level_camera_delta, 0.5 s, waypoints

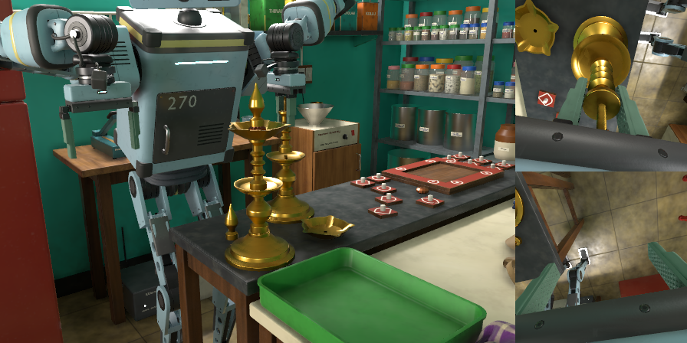R -298 185 872, 0 100 0, -82 0 -57, 110. L 70 193 1197, 0 100 1, -49 0 87, 35. Base. Camera 449, -1 26 96, 100 2 0

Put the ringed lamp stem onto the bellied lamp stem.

L500511499500500500490 B500500500
